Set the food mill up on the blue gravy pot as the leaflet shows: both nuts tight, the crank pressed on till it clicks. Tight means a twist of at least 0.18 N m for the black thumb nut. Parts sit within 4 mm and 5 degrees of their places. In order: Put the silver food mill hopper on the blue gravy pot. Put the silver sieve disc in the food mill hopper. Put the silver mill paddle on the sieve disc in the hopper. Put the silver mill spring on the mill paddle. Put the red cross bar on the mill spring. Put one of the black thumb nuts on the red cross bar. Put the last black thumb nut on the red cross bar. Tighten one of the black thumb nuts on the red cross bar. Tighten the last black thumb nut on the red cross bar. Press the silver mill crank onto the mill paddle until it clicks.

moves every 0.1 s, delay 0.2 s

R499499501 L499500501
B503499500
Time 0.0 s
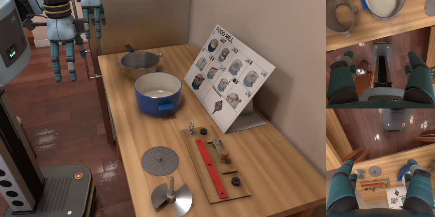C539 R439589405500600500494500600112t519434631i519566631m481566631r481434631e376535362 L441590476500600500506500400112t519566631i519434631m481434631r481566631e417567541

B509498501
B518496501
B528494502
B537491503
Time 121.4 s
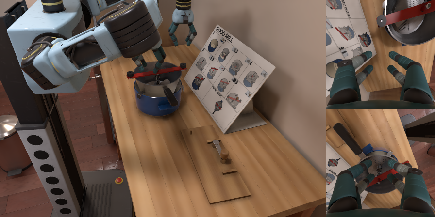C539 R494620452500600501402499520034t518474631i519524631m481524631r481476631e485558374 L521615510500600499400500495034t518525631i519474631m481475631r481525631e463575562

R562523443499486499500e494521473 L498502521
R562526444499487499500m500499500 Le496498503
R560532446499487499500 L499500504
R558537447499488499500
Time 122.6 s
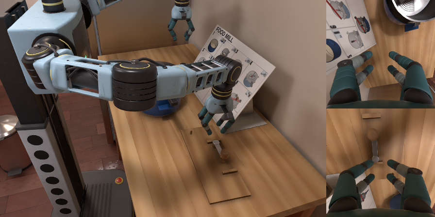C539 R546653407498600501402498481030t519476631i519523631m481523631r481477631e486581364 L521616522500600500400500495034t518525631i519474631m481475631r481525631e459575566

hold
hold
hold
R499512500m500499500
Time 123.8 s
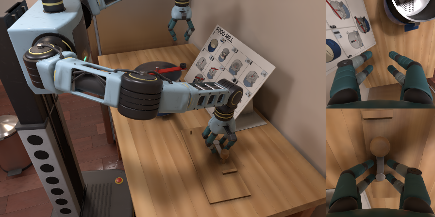C539 R549668405500600500402500481028t519477631i519522631m481521631r481478631e488587366 L521616522500600500400500495034t518525631i519474631m481475631r481525631e459575566

Rt500509497i500486495m500486495r500514495
Rt500505500i500495500m500499500r500501500
R499500500t500503501r500499500
Rt500500501i500498500m500494499r500505499
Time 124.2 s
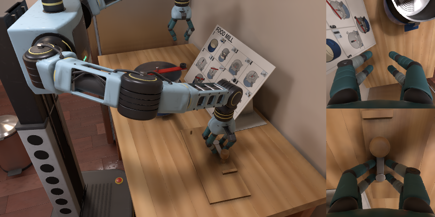C539 R549668405500600500402500481014t519484630i519515629m481518631r481482630e488587366 L521616522500600500400500495034t518525631i519474631m481475631r481525631e459575566

Rt500508496i500485493m500481492r500518493
Rt500516492i500475486m500471485r500529486
Rt500517491i500474485m500470483r500531484
Rm500471484
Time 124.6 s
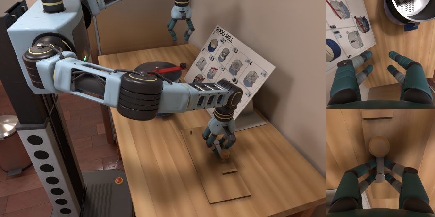C539 R549668405500600500402500481010t519486630i519512629m481516630r481482630e488587366 L521616522500600500400500495034t518525631i519474631m481475631r481525631e459575566

hold
hold
R496481502
R493462506
R485445517500499500500e496473494
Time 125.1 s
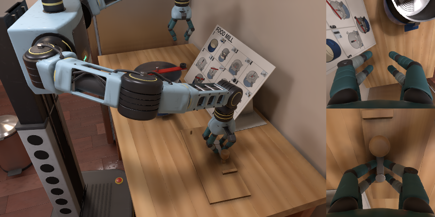C539 R549668405500600500402500481010t519486629i519512629m481516630r481483630e487587366 L521616522500600500400500495034t518525631i519474631m481475631r481525631e459575566

R476438529e496468497
R467440540500498500500
R461444547500497501500
R456451552500497501500
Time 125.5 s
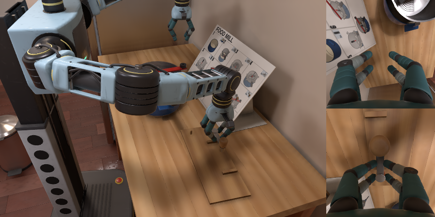C539 R544652411501600500402501480010t519486629i519512629m481516630r481483630e486578363 L521616522500600500400500495034t518525631i519474631m481475631r481525631e459575566

R454455555500497501500
R452460558500497501500
R451463560500497501500
R450466560500497501500
